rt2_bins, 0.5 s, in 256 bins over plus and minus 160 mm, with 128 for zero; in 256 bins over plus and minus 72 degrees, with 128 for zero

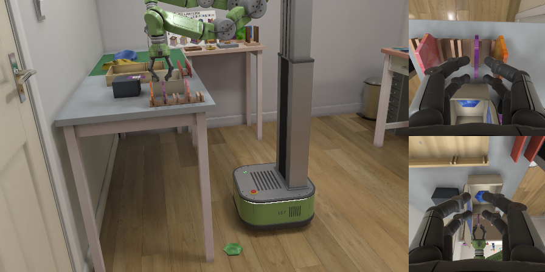R 630 -132 1141, -2 41 -91, -100 -6 0, 18, tips 18 -17 147, 18 17 147, -18 17 147, -18 -17 147. L 598 332 1014, 0 0 -100, 100 5 0, 23, tips 18 19 146, 18 -20 147, -18 -20 147, -18 20 147. Base. Camera 538 1904 1357, -7 -92 -38, -99 9 -6

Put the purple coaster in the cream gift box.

0 128 128 128 128 128 128 219 128 128 128 128 128 128 128 128 128 128 128 128 128 127 128 128 128 128 210 128 127 128 128 129 128 128 129 128 128 126 128 128 128 128
